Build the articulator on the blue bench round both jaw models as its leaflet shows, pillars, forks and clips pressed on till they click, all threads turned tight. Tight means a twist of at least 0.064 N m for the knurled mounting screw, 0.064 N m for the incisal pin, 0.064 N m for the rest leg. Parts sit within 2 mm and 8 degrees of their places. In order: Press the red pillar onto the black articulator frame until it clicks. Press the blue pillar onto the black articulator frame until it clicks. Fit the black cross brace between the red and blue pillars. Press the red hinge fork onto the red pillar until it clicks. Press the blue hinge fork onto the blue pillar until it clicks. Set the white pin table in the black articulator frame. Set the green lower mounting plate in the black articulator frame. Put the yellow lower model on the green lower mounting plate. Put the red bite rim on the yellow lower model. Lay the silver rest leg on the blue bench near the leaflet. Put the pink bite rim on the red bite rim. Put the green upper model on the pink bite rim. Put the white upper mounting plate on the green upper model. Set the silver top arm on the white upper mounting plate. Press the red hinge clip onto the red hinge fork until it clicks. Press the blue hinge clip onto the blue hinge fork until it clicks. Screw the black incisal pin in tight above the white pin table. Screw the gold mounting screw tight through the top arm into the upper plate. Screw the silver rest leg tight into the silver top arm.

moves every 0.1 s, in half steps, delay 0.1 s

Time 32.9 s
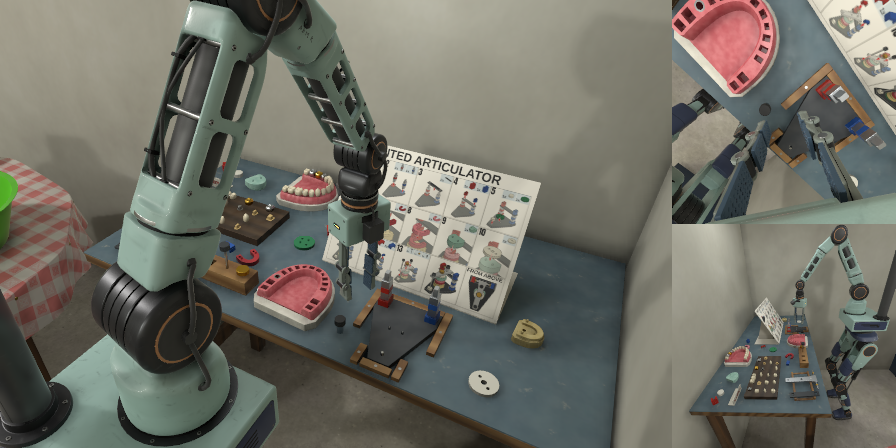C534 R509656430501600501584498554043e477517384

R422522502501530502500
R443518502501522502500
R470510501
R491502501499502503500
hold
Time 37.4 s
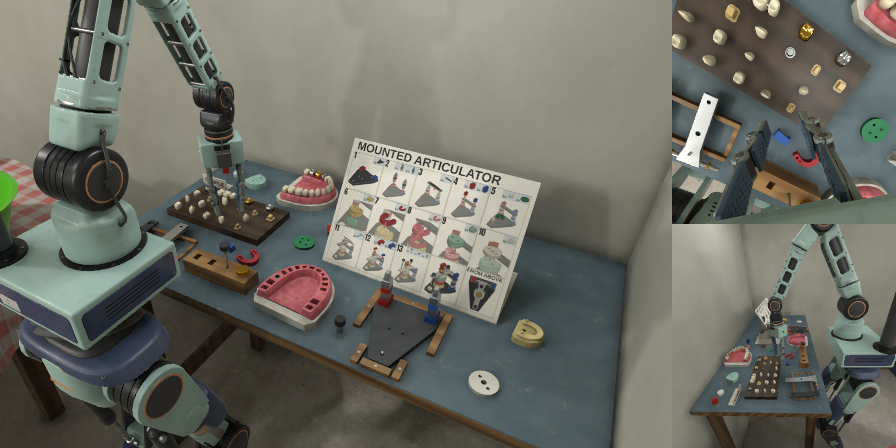C534 R435661510500600500595500531043e416517467

R419500495494528499500
R399502494494536499500
R392508494494538499500
R390512496496538501500
R392516494498538501500
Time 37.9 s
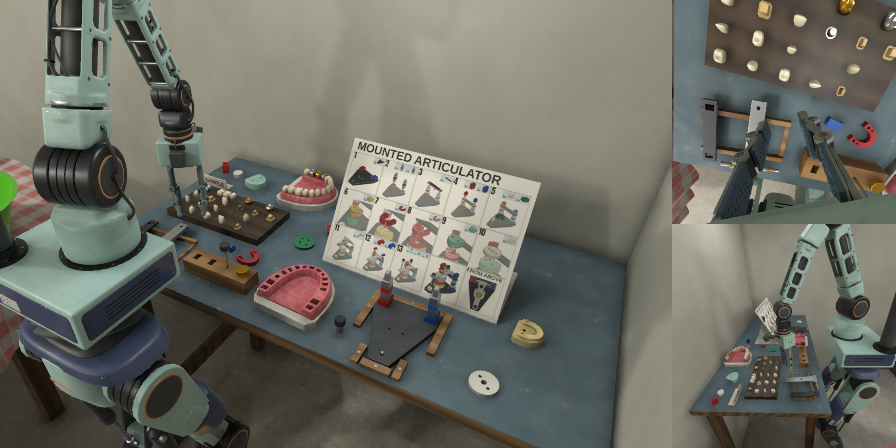C534 R409663509501600495600499501043e403516469

R395518495501538502500
R395520495504536502500
R399524494506536501500
R418520493507530500500
R443514495507520500500
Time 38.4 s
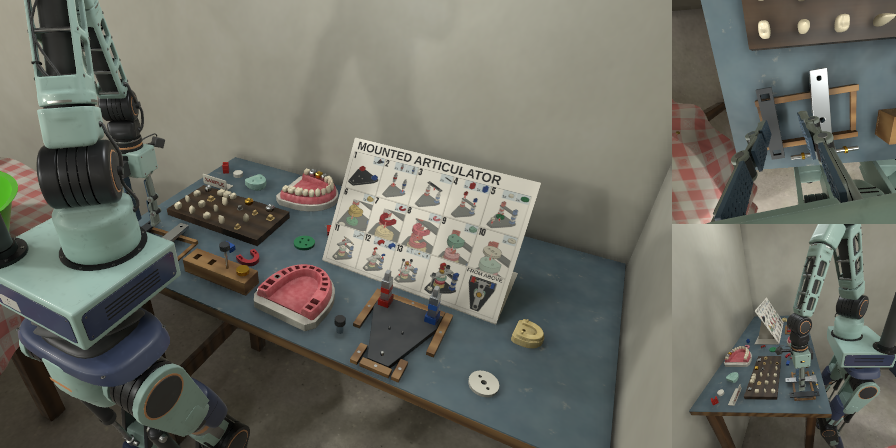C534 R383668507500600497595499469043e387518472

R471508496
R492502498501504502500
R500500500
hold
R500504500
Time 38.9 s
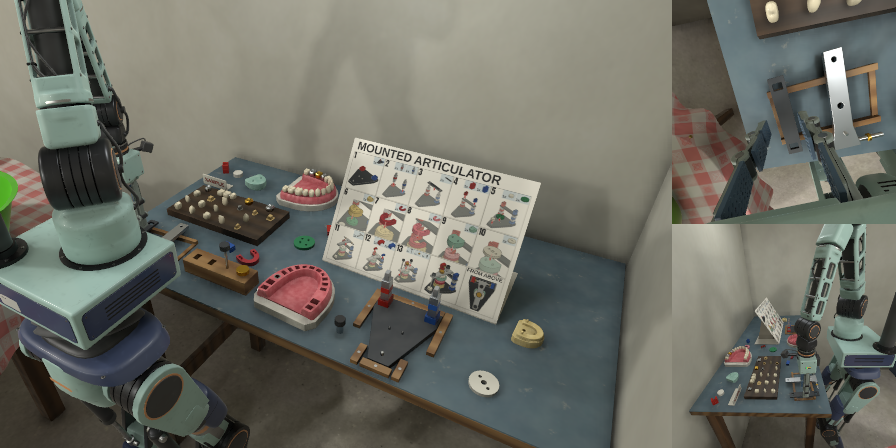C534 R376670506500600500592500460043e382519472

R502518499
R503534498
R503538498
R502532499
R502518499
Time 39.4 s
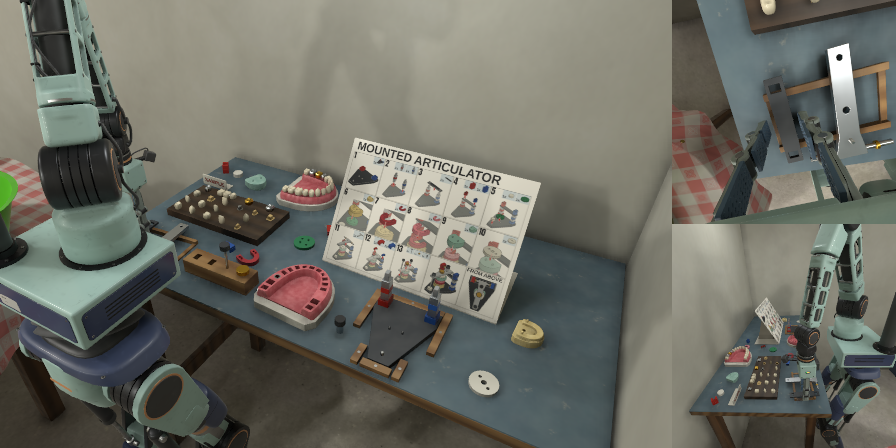C534 R376676506500600500592500460043e381522478

R500506500
hold
R500500500500500500476
hold
hold
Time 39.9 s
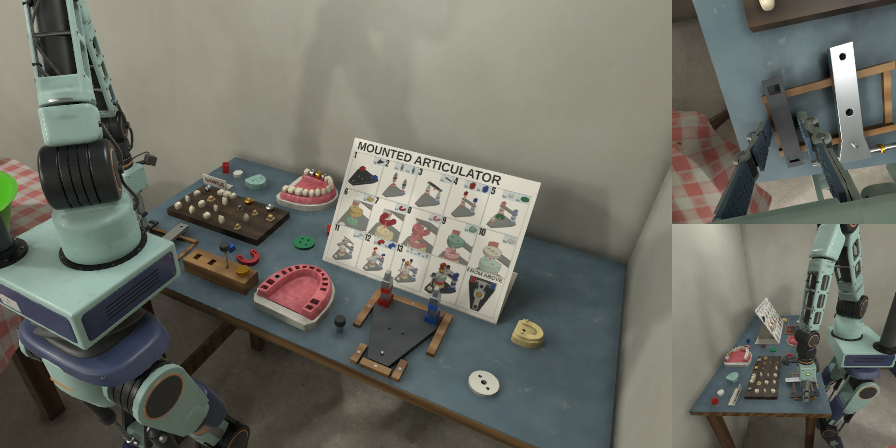C534 R376678506500600500592500460040e381524481

hold
hold
hold
R500500500500500500494
hold
hold
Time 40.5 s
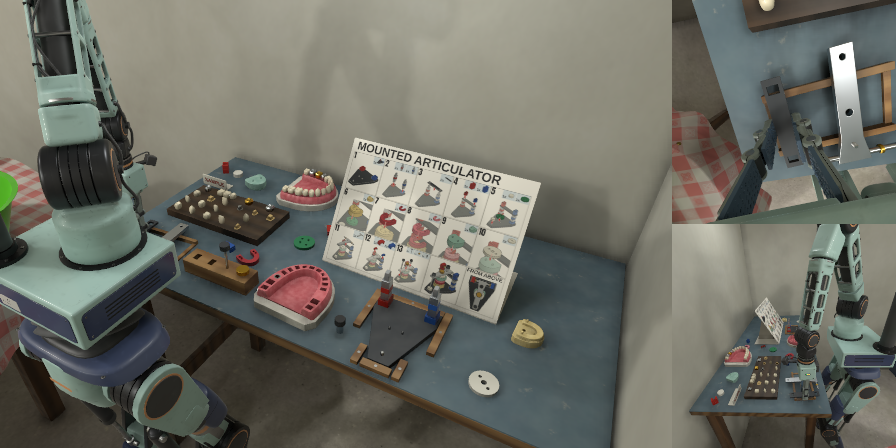C534 R376678506500600500592500460024e381524481

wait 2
R502480499500502500500
R508460497
R530458491498508504500
R557466485496516505500
R581470480496522508500
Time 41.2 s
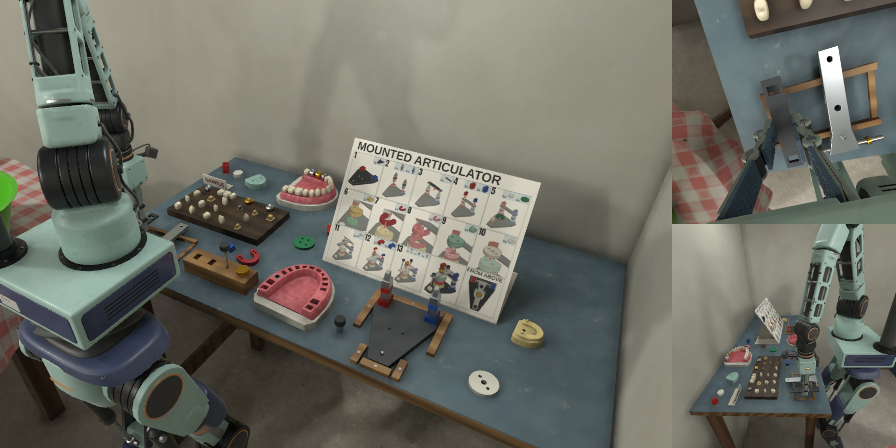C534 R379672505499600499590501457024e385519475

R592472475496526508500
R598474474497528507500
R598476474498528504500
R601478474497528502500
R601478474498528501500
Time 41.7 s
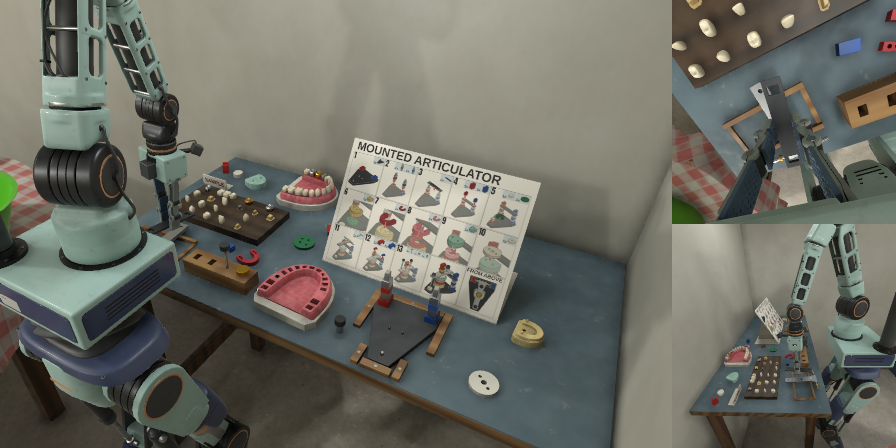C534 R404664499491600498577506437024e403514464

R601476474499528498500
R598476474499528496500
R601478474499528496500
R602478471499528496500
R599480471499528496500
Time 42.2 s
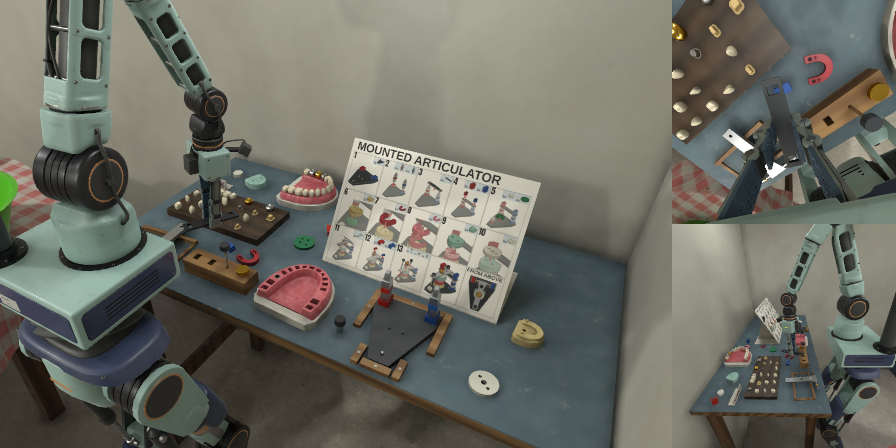C534 R432657492491600501557506418024e410512456

R598480469498528494500
R600482465498530494500
R598484462498528494500
R598484459498528494500
R597486457499528496500
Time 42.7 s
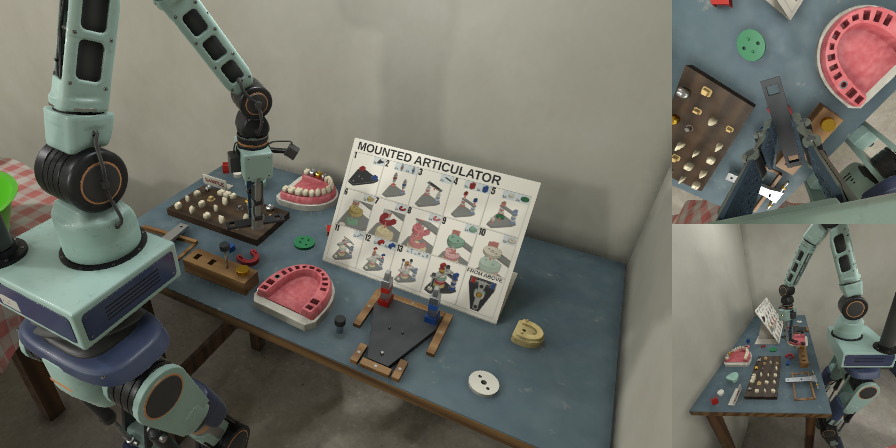C534 R459652482495600503533504406024e416512454

R594490457499528496500
R595490454498528497500
R596492453498528497500
R595496451498528497500e544522518
R594498450498528497500
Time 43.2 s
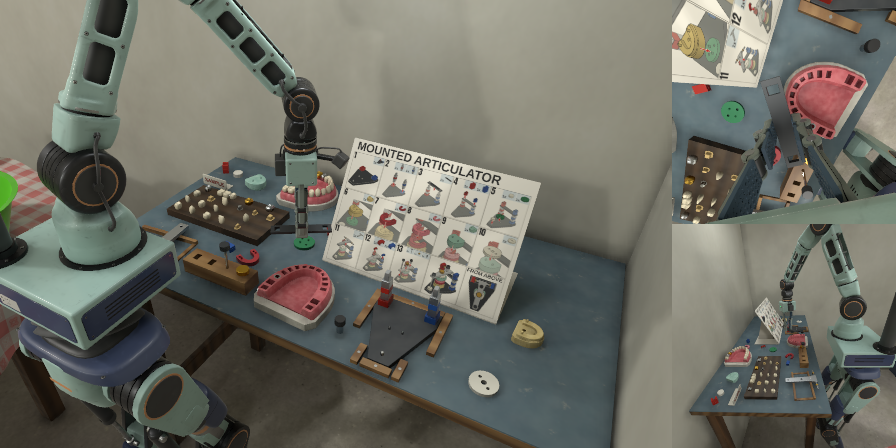C534 R483649472497600503510503401024e427516456

R594500450498526497500
R594502450498526497500
R593504448498528497500
R593508448498528497500
R593512448498528497500
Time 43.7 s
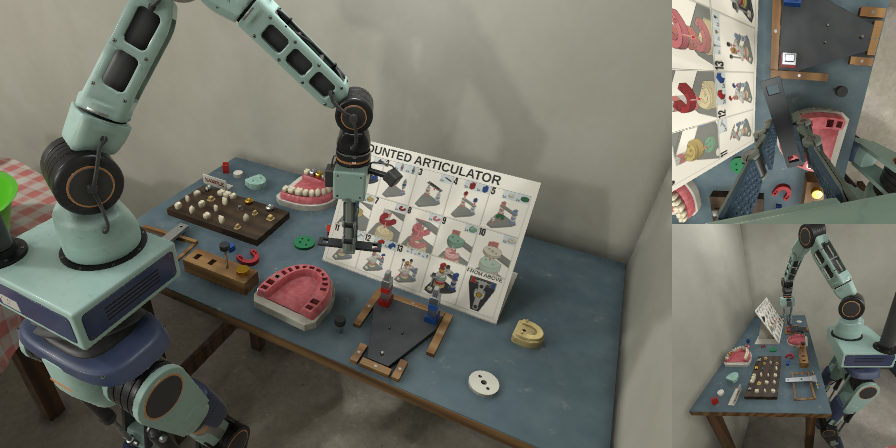C534 R509649458499600501484501401024e443525459

R591514449499528498500
R585516451499526498500
R573516457499522498500
R554514470501518497500
R530508484
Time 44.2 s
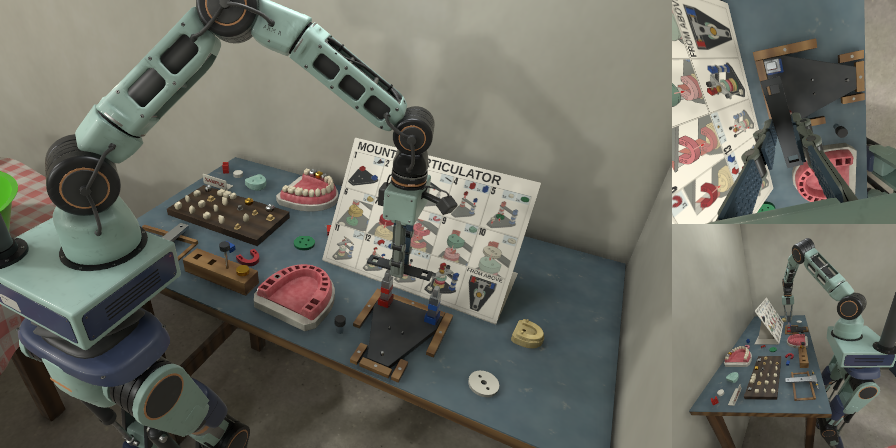C534 R534653444499600500459499409024e461540457

hold
hold
hold
hold
R500500500
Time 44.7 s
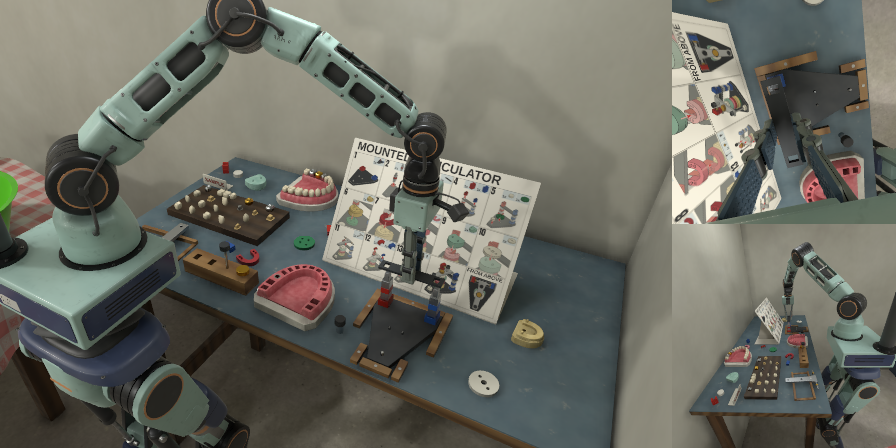C534 R540654441501600500453500412024e463542456

R502504499
R502508499500502500500
R502510499
R502510499
R500512500
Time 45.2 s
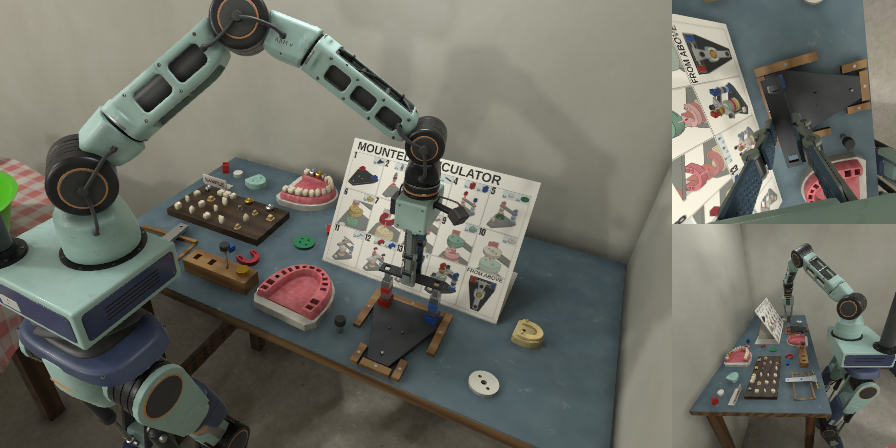C534 R540656441501600500453500412024e464543456

R500512500
R500510500
R498512501
R498512501
R498510501
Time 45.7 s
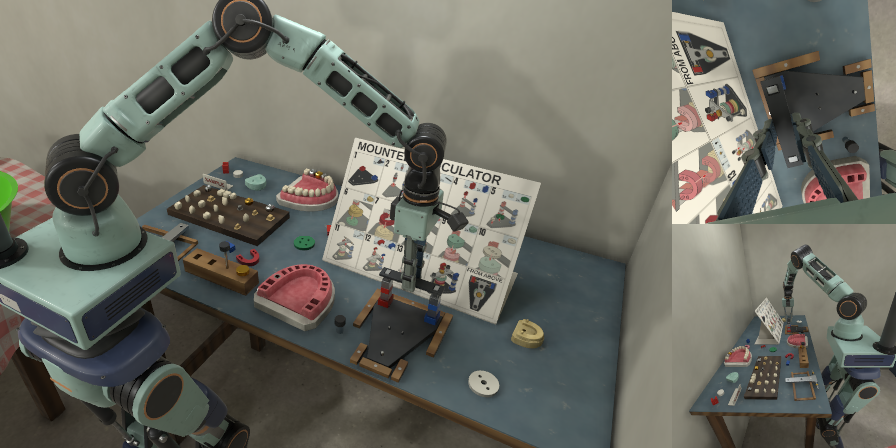C534 R540659441501600500453500412024e465544456

R500510500
R500510500
R500510500
hold
hold
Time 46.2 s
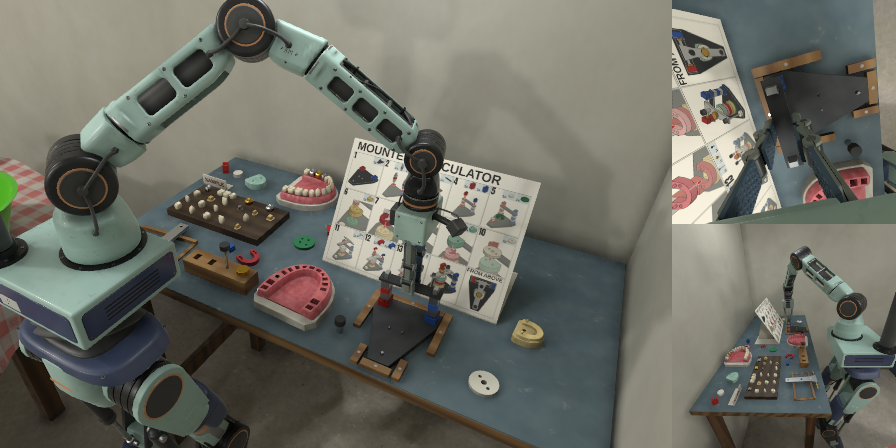C534 R540662441501600500453500412024e466546456

R500502500498500501513
R500500500
hold
hold
hold
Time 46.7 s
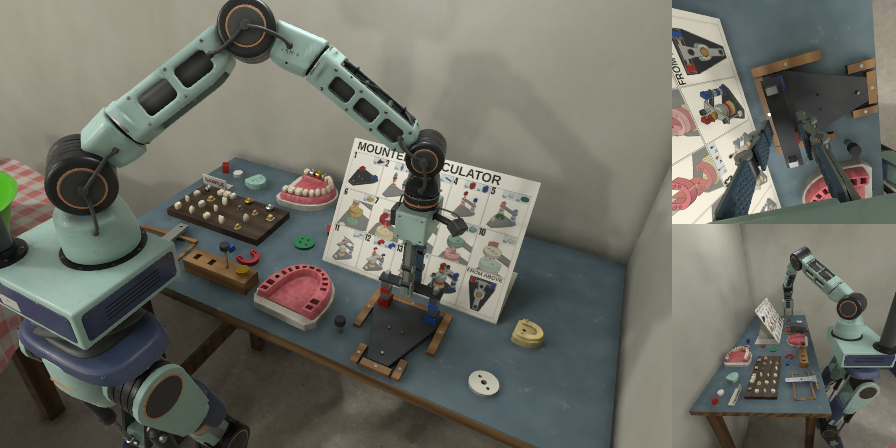C534 R540662441500600499453499412037e467546456

hold
R498476501
R495456503
R483454514500498500500
R466464531500496500500
R445472550500494500500
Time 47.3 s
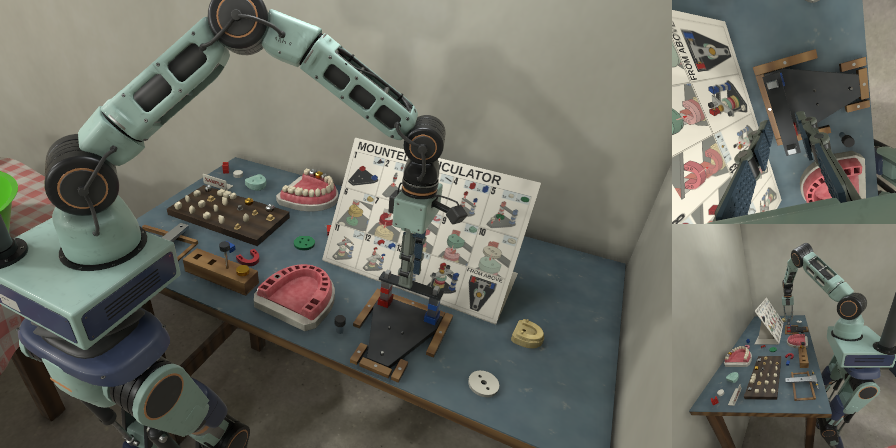C534 R539656441500600499453500412037e463542457

R429476563498492501500
R423482572499490503500
R425486574499490503500
R425492571499492503500
R424494577499492503505
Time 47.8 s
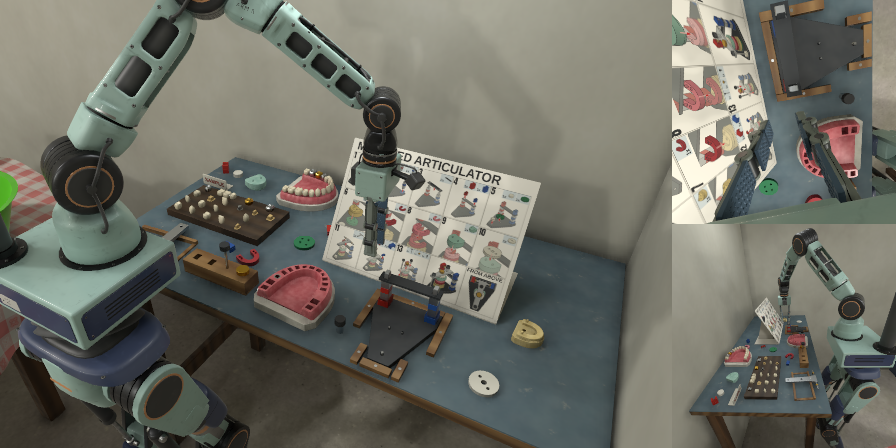C534 R522649457500600499459499409037e447530463

R426496575499492503500e448480526
R426500580499490503500
R427502582501490502500
R431504579501492502500
R431506579501492502500
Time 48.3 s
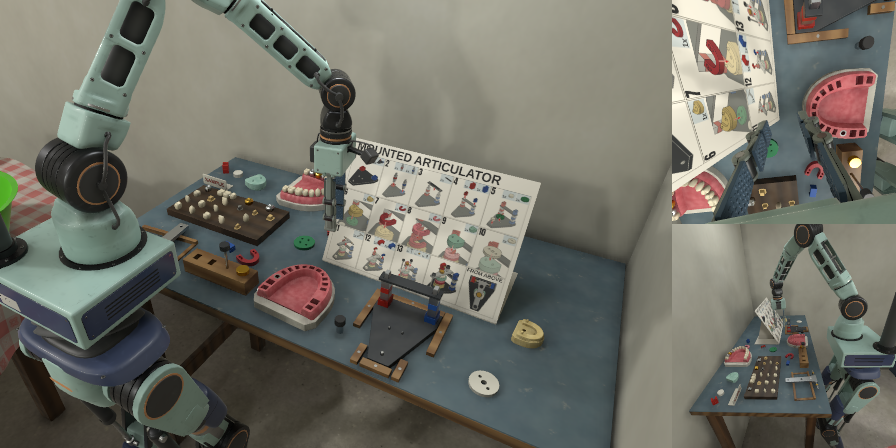C534 R499648481499600498468498405042e432524469

R432508581501492502500
R436510583500492500500
R437510585500492500500
R434512587501492502500
R435512586501492502500
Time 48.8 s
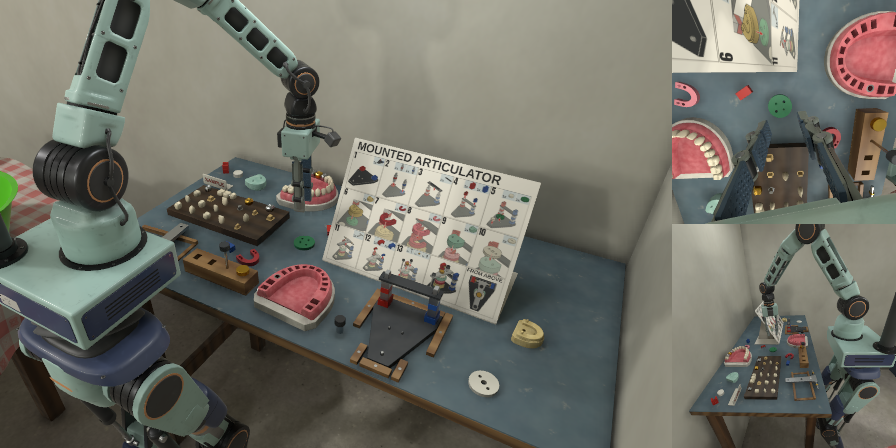C534 R480650503499600498476498403042e421523475

R440512585501492502500
R440512590502490499500
R439514588502492499500
R441514587501492502500
R442516589501492502500
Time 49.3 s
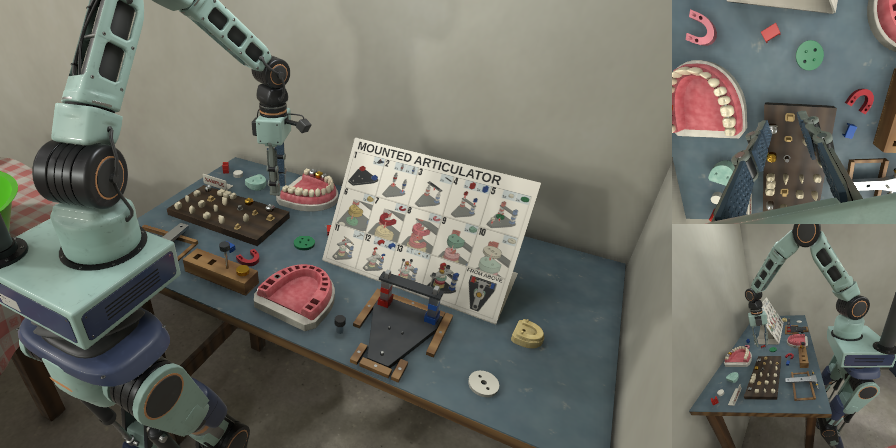C534 R463654527499600498483498401042e413527484

R442516589502492499500
R440514590502492499500
R442516589503492501500
R442518589503492501500
R444518587502492499500
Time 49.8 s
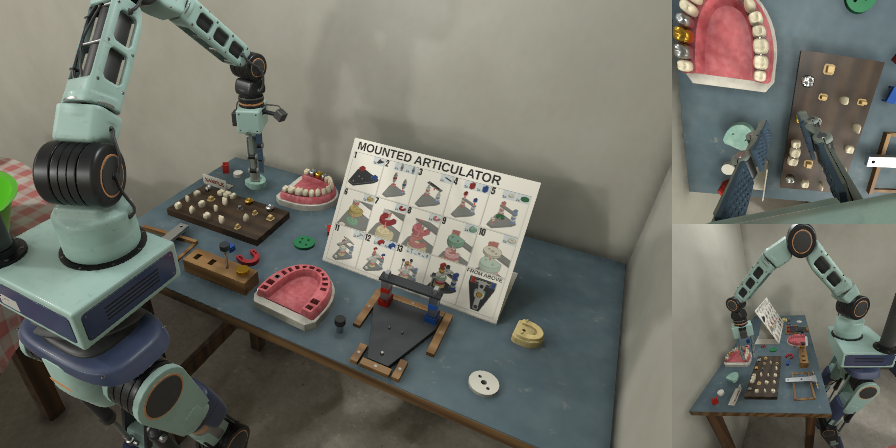C534 R446658552499600498491498400042e406535496

R441518587502492499500
R441518587503492501500
R442518589503492501500
R443520586502492499500
R443522586503492501500
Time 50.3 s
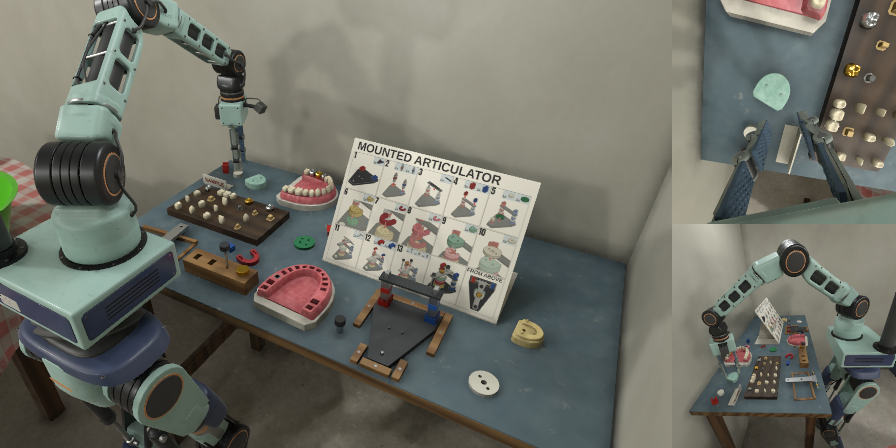C534 R430663576500600498499498400042e400549507

R443524583503492501500
R454522571503494501500
R463516555504496499500
R478508532
hold
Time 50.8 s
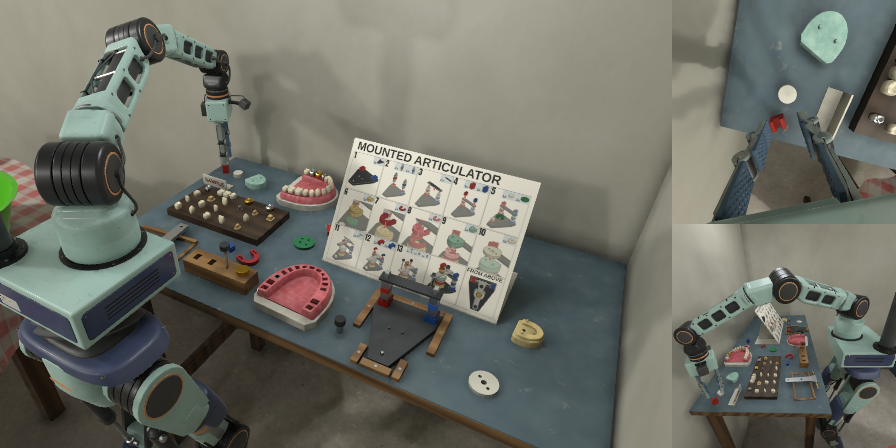C534 R417669595500600499505499400042e397568516

hold
hold
R499522503500494500500
R499542503500490500500
R499548503
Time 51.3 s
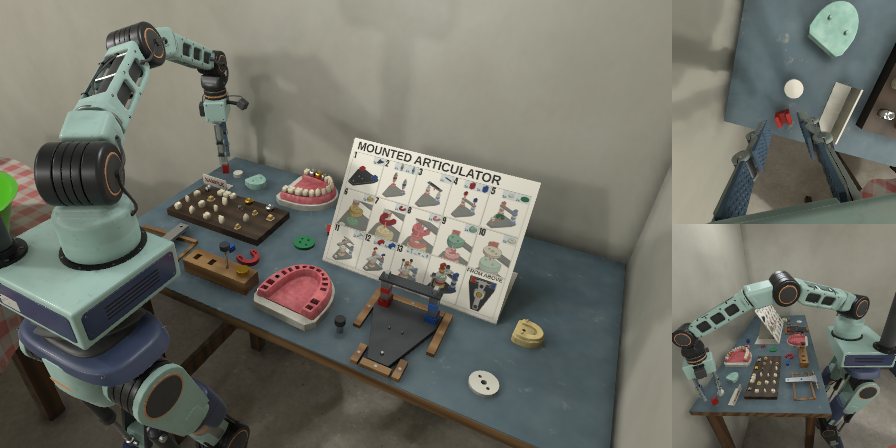C534 R415671598500600500507500400042e397570517

R499538503500496500500
R500522500
hold
hold
R500500500500500500472
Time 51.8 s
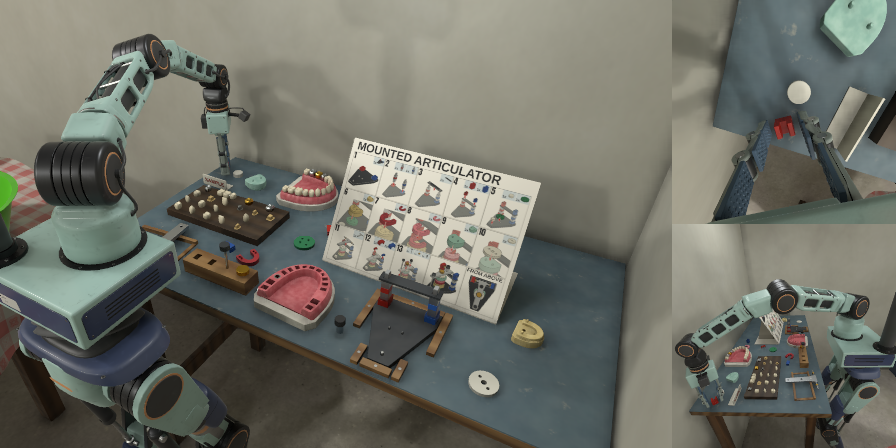C534 R415679598500600500511500401042e398576518

R500500500
hold
hold
hold
hold
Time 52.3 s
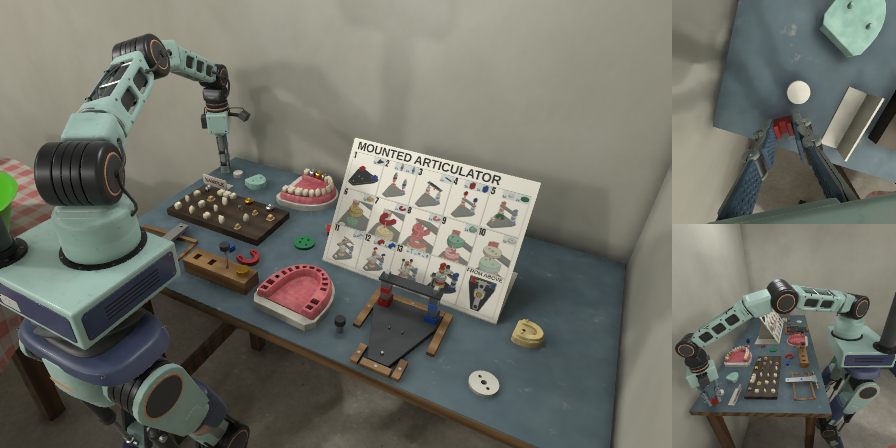C534 R415679598500600500511500401024e398576518

hold
hold
R501480497
R504458492500502500500
R517450476500504500500
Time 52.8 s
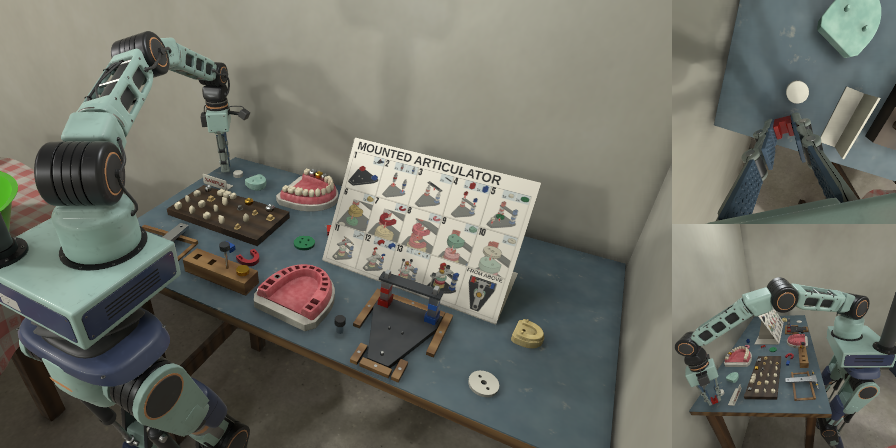C534 R415676597500600500511500401023e398574518

R534456455498504501500e499436477
R549462437498506501500
R554466424498510501500
R559470416499510498500
R560474415499508498500
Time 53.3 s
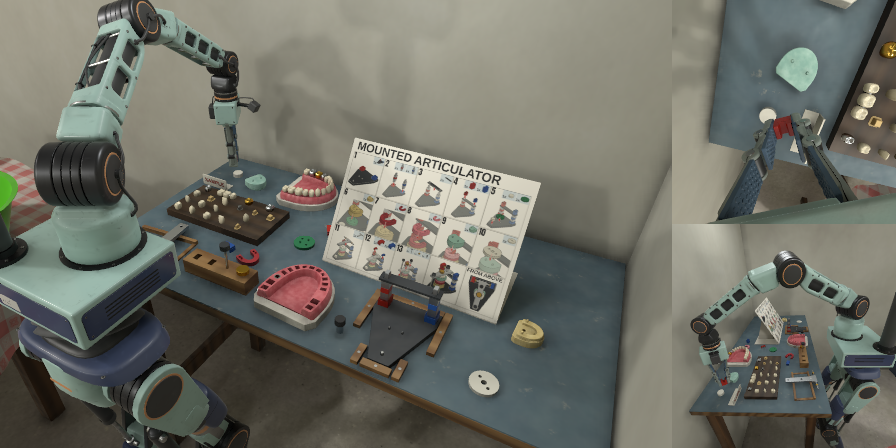C534 R427665582500600500504500400023e398555511

R560478415497508499500
R559482413498510501500
R559484413498510501500
R557484414497510499500
R557486414497510499500
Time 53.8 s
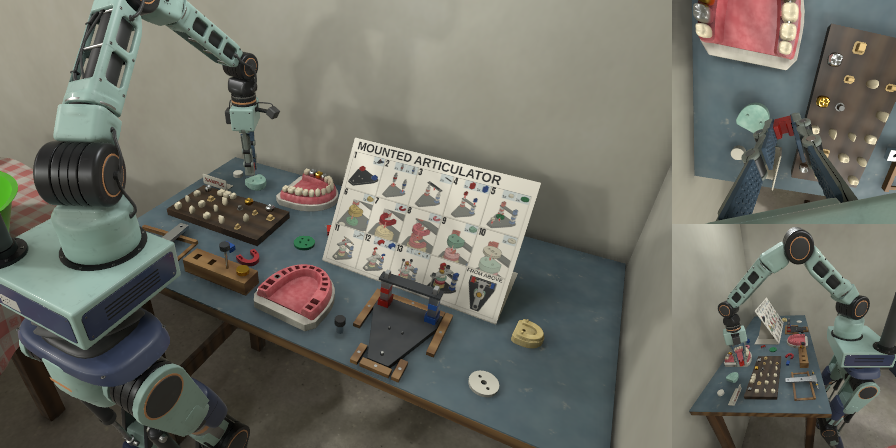C534 R443659558500600501495501400023e404539499

R556488413498508501500
R558488411498508501500
R556488413497510499500
R556490413497510499500
R560490410498510501500
